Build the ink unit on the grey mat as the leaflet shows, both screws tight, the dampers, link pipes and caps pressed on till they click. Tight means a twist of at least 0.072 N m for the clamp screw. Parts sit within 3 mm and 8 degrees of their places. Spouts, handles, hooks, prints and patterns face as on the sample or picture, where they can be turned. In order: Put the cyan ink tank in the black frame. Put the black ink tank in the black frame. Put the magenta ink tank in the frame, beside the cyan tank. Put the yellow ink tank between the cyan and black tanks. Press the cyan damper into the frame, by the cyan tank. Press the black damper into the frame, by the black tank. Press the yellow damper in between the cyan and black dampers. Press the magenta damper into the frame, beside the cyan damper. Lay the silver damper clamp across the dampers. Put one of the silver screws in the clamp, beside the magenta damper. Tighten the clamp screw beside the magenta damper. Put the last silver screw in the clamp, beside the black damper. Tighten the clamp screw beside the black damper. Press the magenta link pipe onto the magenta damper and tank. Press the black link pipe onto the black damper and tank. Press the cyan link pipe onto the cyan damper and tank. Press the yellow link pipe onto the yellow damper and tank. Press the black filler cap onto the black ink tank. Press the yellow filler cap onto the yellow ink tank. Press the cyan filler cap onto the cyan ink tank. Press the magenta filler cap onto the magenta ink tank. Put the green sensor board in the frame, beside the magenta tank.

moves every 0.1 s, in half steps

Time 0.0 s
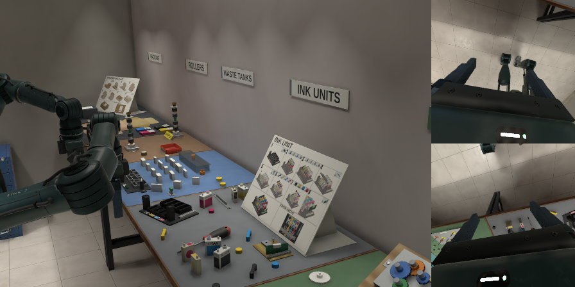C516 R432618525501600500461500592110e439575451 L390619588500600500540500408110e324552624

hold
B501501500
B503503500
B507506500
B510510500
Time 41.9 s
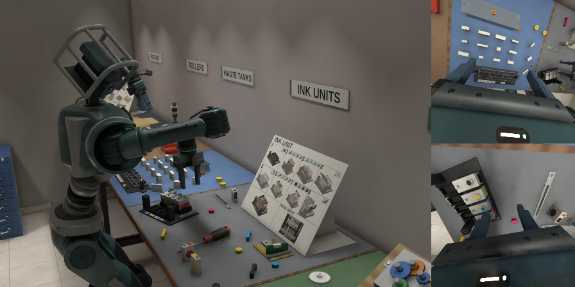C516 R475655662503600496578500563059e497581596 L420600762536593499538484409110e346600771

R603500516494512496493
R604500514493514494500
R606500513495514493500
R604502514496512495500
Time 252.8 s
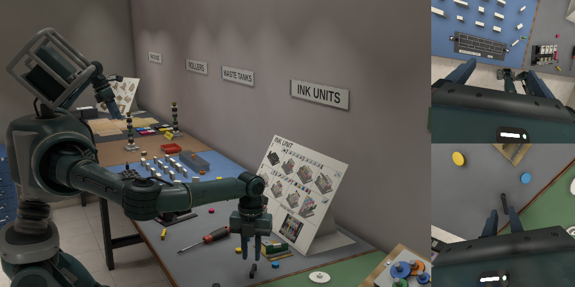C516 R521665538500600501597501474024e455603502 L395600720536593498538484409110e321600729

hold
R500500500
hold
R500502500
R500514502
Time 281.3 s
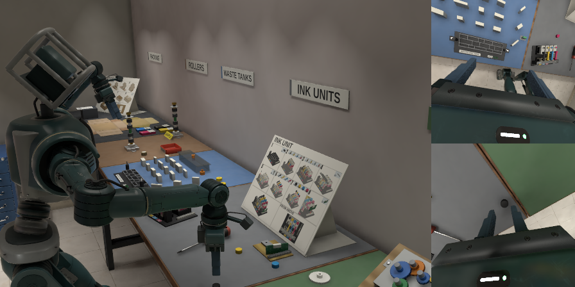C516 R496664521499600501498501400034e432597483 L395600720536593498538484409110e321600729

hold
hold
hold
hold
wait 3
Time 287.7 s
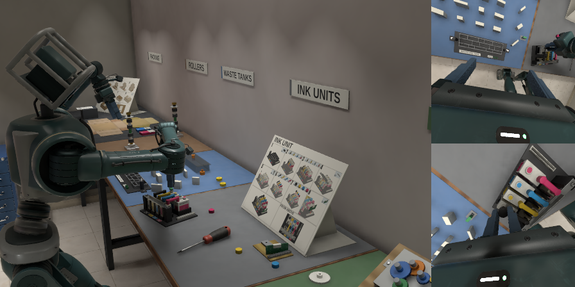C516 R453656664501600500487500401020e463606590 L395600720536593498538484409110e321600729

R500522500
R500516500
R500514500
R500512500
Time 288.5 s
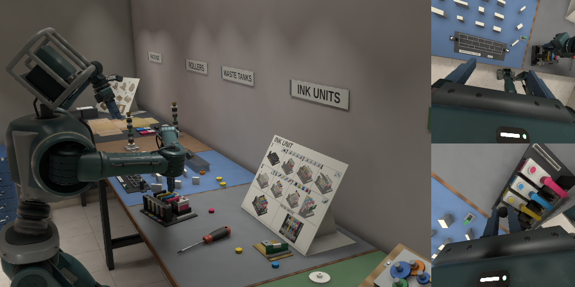C516 R453659664500600500487500401020e463608589 L395599720536593499538484409110e321600729

R500494500
R500478500
R498464500
R498468500
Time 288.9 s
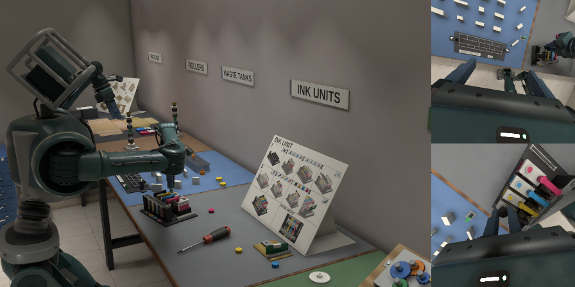C516 R453655664501600500487500401020e463606589 L395600720536593498538484409110e321600729

R500480500
hold
hold
hold
R502510500
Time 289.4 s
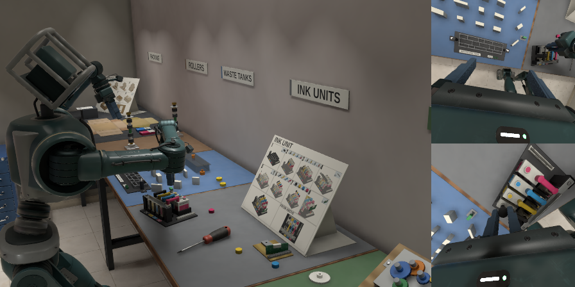C516 R453653664500600500487500401020e463605589 L395600720536593498538484409110e321600729

R502518500
R500522500
R500522502
R500518502
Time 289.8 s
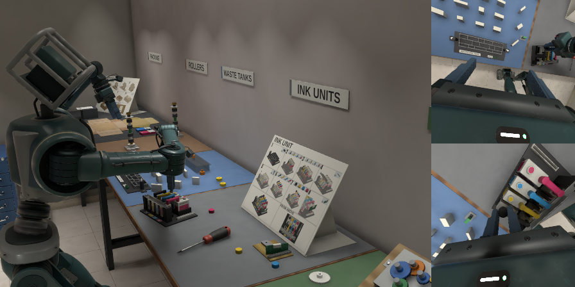C516 R453658664500600500487500401020e463607589 L395600720536593498538484409110e321600729

R500514500
R500510500
R500510500
hold
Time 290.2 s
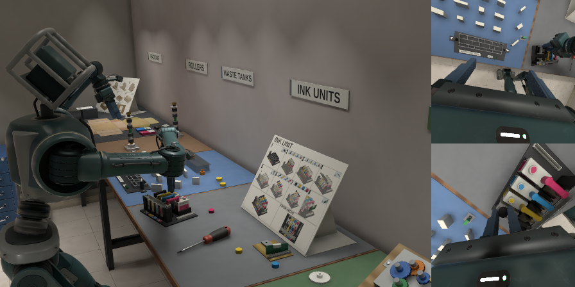C516 R453660664500600500487500401020e463608589 L395600720536593498538484409110e321600729

hold
R500500500
hold
R500502500
R500512498
R500522498
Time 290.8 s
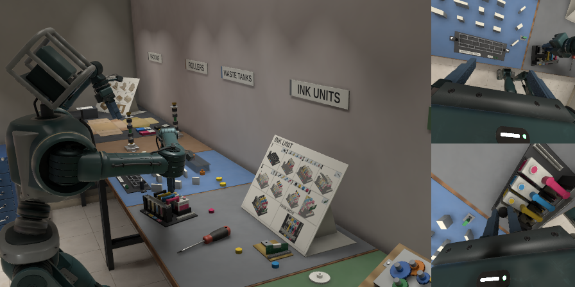C516 R453661664500600500487500401020e463609589 L395600720536593498538484409110e321600729

R500528496
R500534496
R500534496
hold
hold
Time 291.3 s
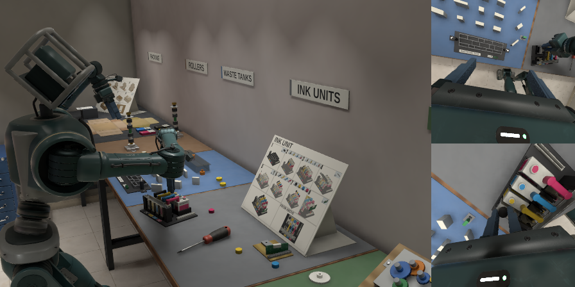C516 R453661664501600501487502401020e463609589 L395599719537593499538484409110e321600729

R500518496
R502504498
R502500498
hold
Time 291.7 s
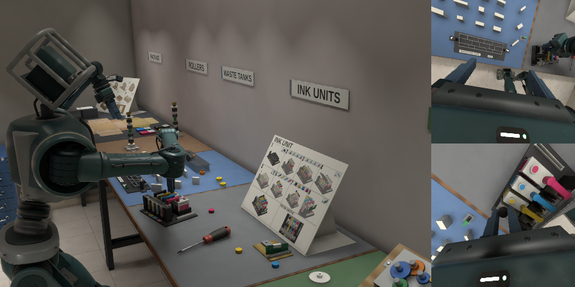C516 R453661664500600501487501401020e463609589 L395600720536593498538484409110e321600729

hold
hold
R500500500500500500510
R500500500500500500507
hold
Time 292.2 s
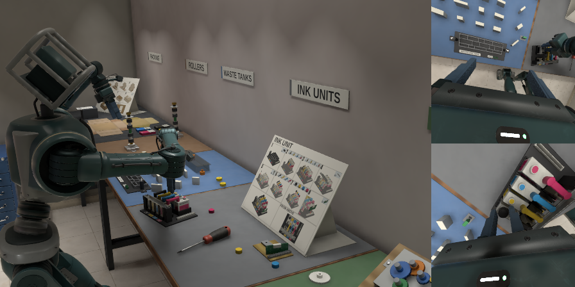C516 R453661664500600501487501401027e463609589 L395599720536593498538484409110e321600729

R500500500
R500496500
R500480498
R505466492
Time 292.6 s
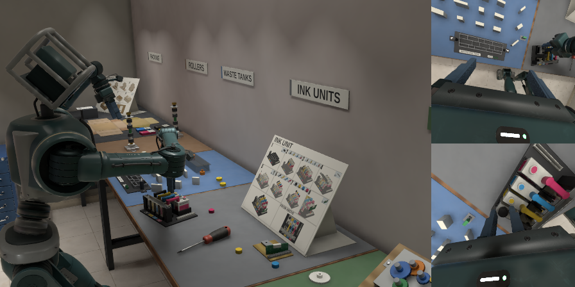C516 R453660664500600500487500401027e463608589 L395600720536593498538484409110e321600729

R522466466
R541476436
R553486417
R556494409500500500507
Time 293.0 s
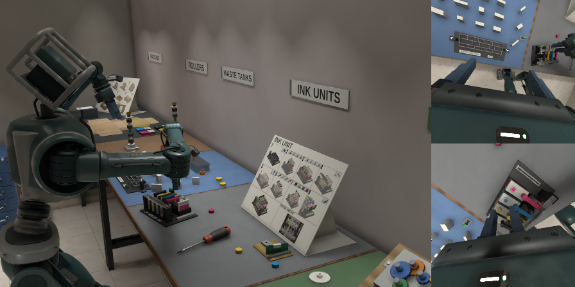C516 R461654652501600501487501401027e468606577 L395600720536593498538483409110e321600729

R556500409
R556502409
R556500409
R558500408
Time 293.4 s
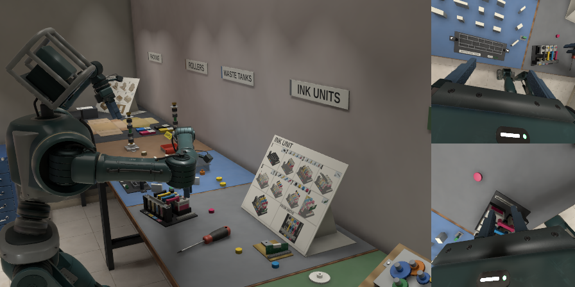C516 R473654633501600501487501401034e473606557 L395600720536593498538483409110e321600729

R558500408498498500500
R558500410
R558500410
R558502410
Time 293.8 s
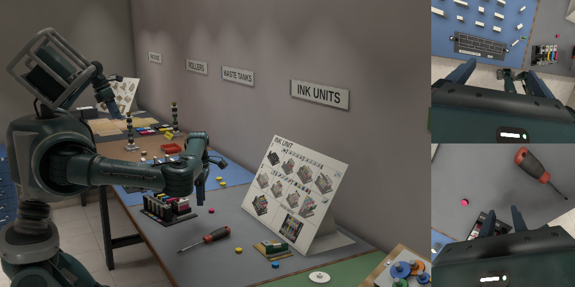C516 R485654613501600500488500401034e472605539 L395600720536593498538483409110e321600729

R558502410
R558500410
R558500410
R556502409
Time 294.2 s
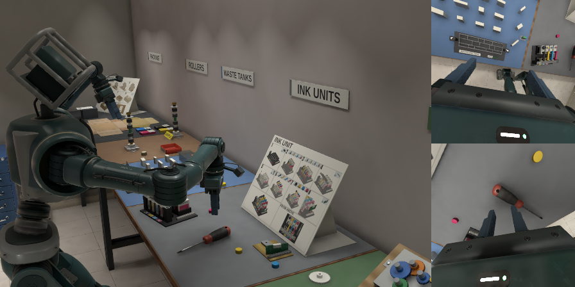C516 R497654594500600500488500401034e468605524 L395600720536593498538483409110e321600729

R558504408
R556510411
R551526419
R544540430
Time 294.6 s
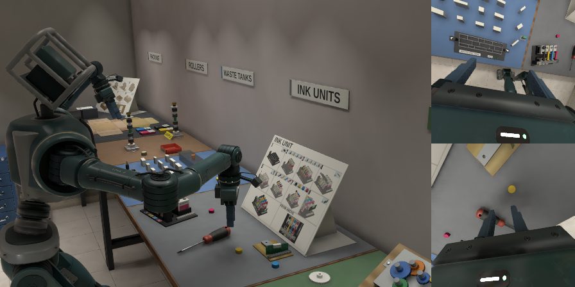C516 R509657575500600500488500401034e463605515 L395600720536593498538483409110e321600729

R529546455
R514542479
R502528496500498500500
R500510500
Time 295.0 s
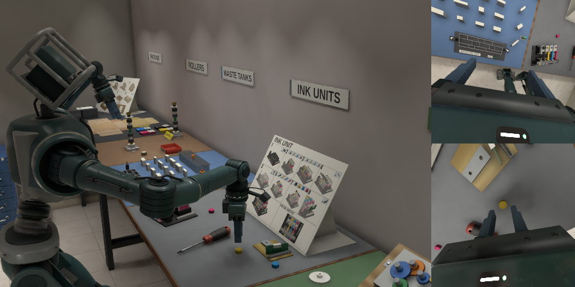C516 R513665569500600500488500401034e462607513 L395600720536593498538484409110e321600729

hold
hold
R500512500
R500526500
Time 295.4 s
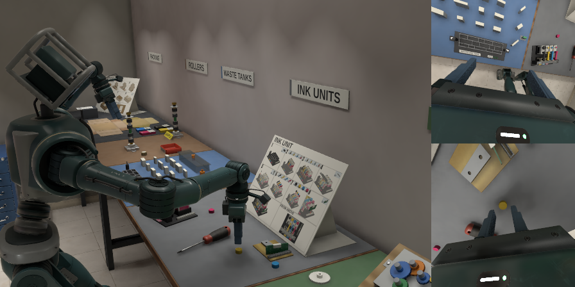C516 R513667569500600500489500401034e462607513 L395600720536593498538484409110e321600729

R500538502
R500542502
R500536500
R500524500
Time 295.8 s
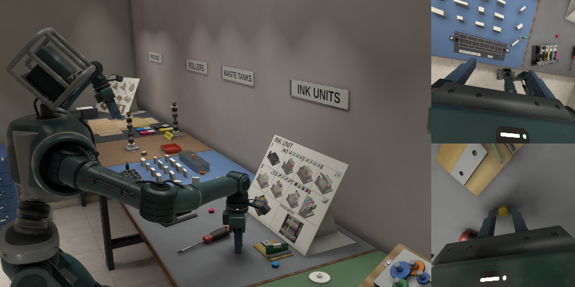C516 R513674569500600500489500401034e462610514 L395600720536593498538484409110e321600729

R500512500
hold
R500500500
R500500500500500500476
hold
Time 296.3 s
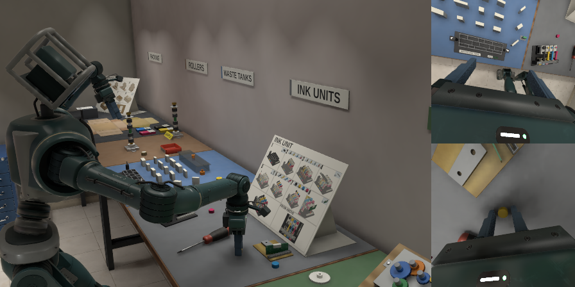C516 R513676569500600500489500401030e462611514 L395600720536593498538484409110e321600729

hold
hold
hold
hold
R500480500
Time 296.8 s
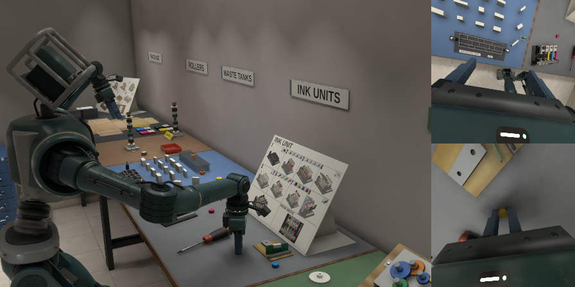C516 R513676569500600500489500401020e462611514 L395600720536593498538484409110e321600729

R500458502500502500500
R495432510e502472496
R488418517500502500500e506466501
R478416536
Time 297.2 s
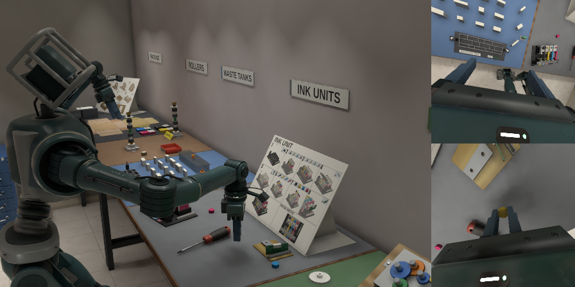C516 R512663571500600500488500401020e462606513 L395599720536593499538484409110e321600729

R466426555500502500500
R454448574498504500500
R447470585
R444486591500502502500
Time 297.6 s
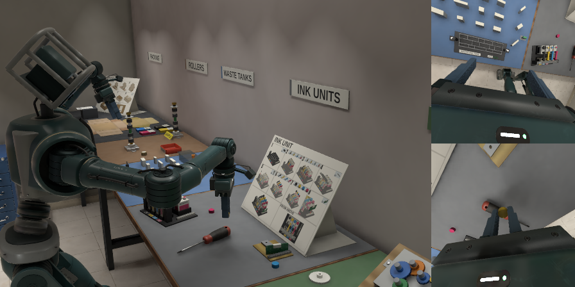C516 R503651585501600500485500401020e466603520 L395600720536593498538484409110e321600729

R444496591502502502500
R444500591502502500500
R444502591500502500500
R442500592500504500500
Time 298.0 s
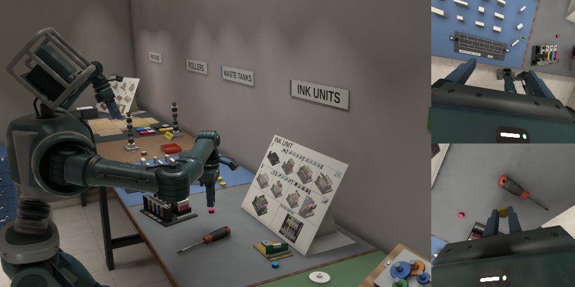C516 R491650605501600500484500401020e470604533 L395600720536593499538484409110e321600729

R442500592
R444500591500502500500e512494582
R444500591500502500500e507492583
R444500591e501500585
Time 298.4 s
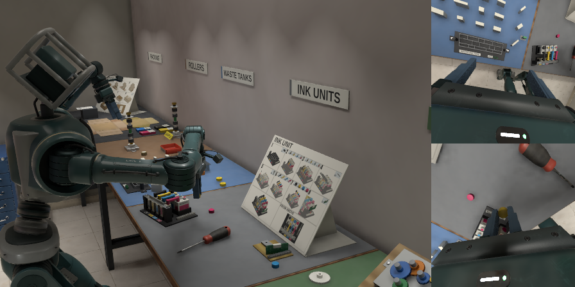C516 R479650624501600500482500402020e473604550 L395600720536593499538484409110e321600729

R444500591502502500500
R444500591502504500500
R444502591
R447504587500502500500
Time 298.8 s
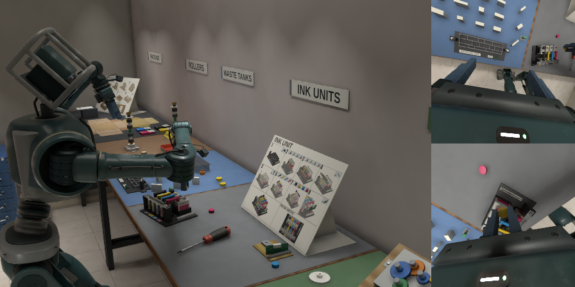C516 R467650644501600500480500402020e471604569 L395600720536593499538484409110e321600729

R451506581500502500500
R463512563
R476516540
R488512519502502500500
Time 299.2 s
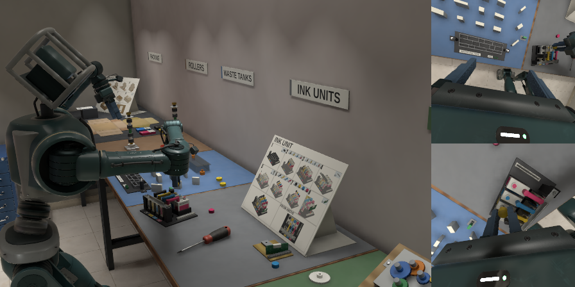C516 R458653657501600500479500402020e466605583 L395600720536593499538484409110e321600729

hold
hold
hold
R500510500
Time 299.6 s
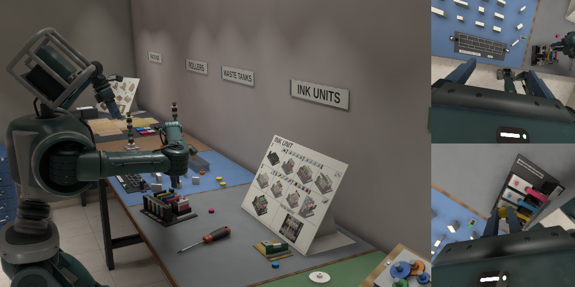C516 R458653658501600500478501402020e466605583 L395600720536593498538484409110e321600729

R500518500
R500524498
R500522498
R500518500
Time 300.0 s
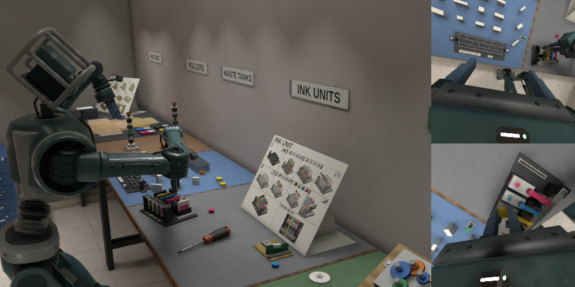C516 R458658658501600500478501402020e466607583 L395600720536593498538484409110e321600729

R500514500
R500512500
R500510500
hold
hold
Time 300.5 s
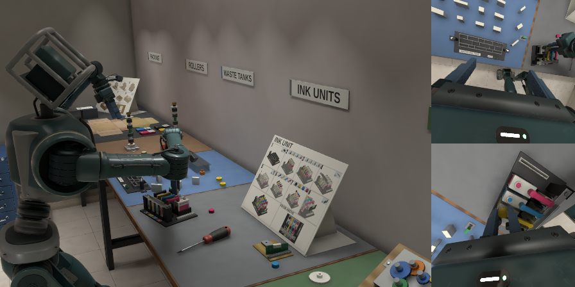C516 R458660658501600501478501402020e466608583 L395599720536593499538484409110e321600729

R500494500
R500480500
R500468500
R498468500
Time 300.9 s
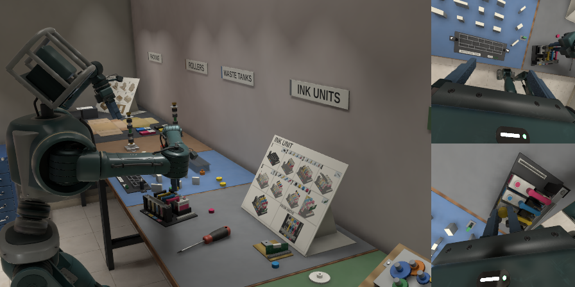C516 R458656658501600500478501402020e466607583 L395600720536593498538484409110e321600729

R500478500
hold
hold
hold
R500510500
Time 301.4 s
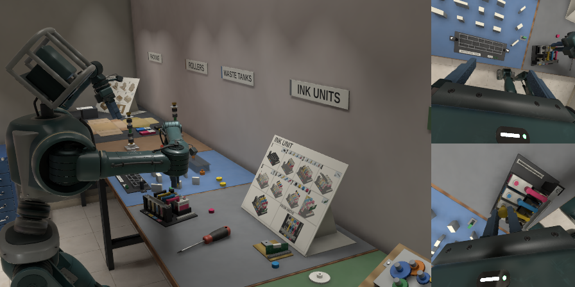C516 R458653658501600500478501402020e466605583 L395600720536593498538484409110e321600729

R500520500
R500524500
R500522500
R500518500
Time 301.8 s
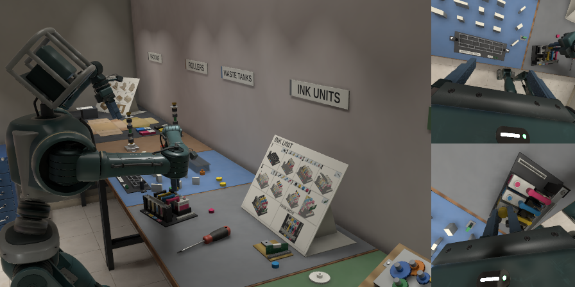C516 R458658658501600500478501402020e466607583 L395600720536593498538484409110e321600729

R500514500
R500512500
R500510500
R500506500
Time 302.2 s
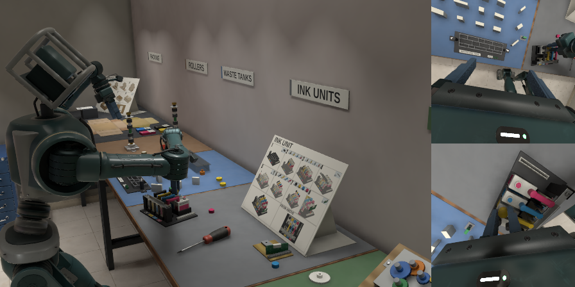C516 R458660658501600500478500402020e466609583 L395600720536593498538484409110e321600729

hold
hold
R500510500
R500522498
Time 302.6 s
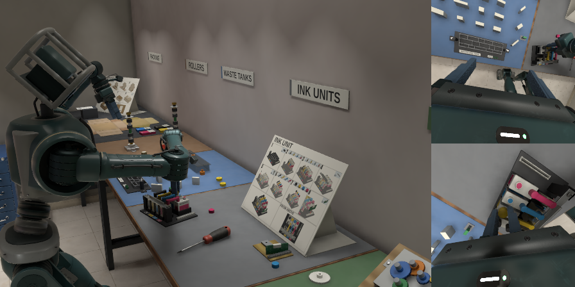C516 R458661658501600501478501402020e466609583 L395599720536593498538484409110e321600729

R498526498
R498532496
R500532496
hold
hold
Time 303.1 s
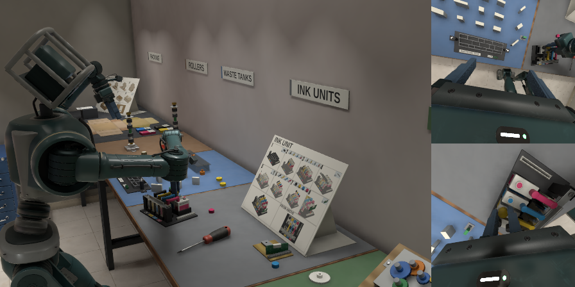C516 R458662658501600502478502402020e466609583 L395599719537593499538484409110e321600729

R500516496
R500504498
R500500498
R500500498498500500500
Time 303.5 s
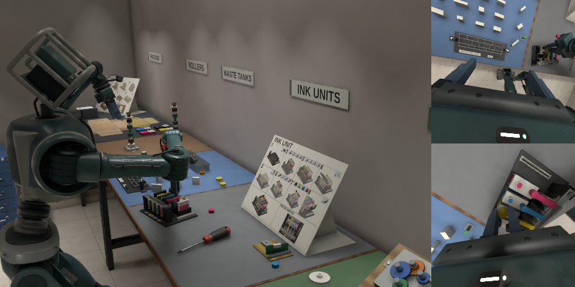C516 R458661658501600501478501402020e466609583 L395600720536593498538484409110e321600729

hold
hold
R502500500500500500510
R502500500500500500507
hold
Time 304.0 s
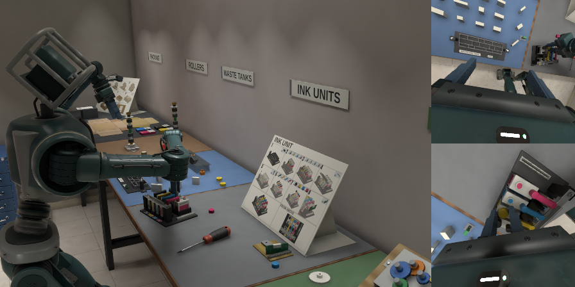C516 R458661658501600501478501402027e466609583 L395599720536593498538484409110e321600729

hold
R500498500
R500480498
R507464491
R528470463
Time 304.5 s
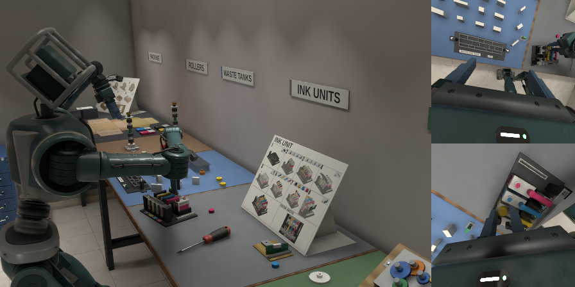C516 R458657657501600500478501402027e466607582 L395600720536593498538484409110e321600729

R547486431
R562498412500502500500
R566504408500502500507
R566510408
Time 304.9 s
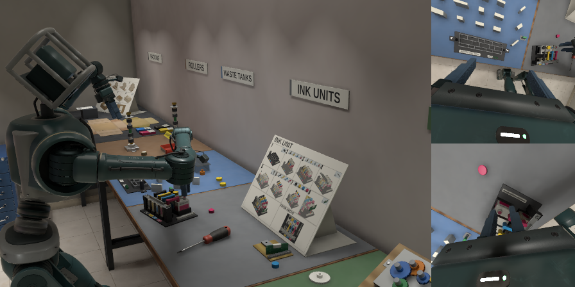C516 R470656640501600501477501403030e472607565 L395600720536593498538483409110e321600729

R566510410498502502500
R566510408
R566510408500502500500
R566510408
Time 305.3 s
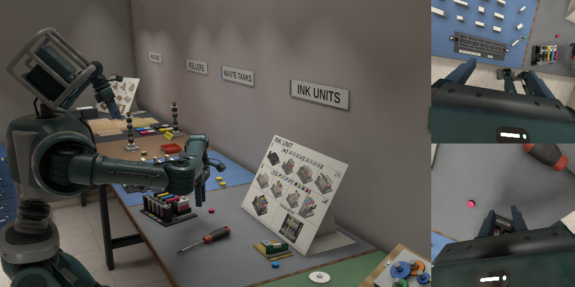C516 R484658621500600500476500403034e472607546 L395600720536593498538483409110e321600729

R566508408500502500500
R566508408
R566508408498502500500
R566510408
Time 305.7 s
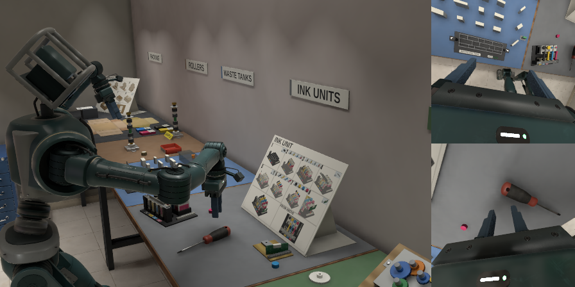C516 R498660601500600500475500403034e470607531 L395600720536593498538483409110e321600729

R566510408500502500500
R566510410500502498500
R566508410500502498500
R566508408
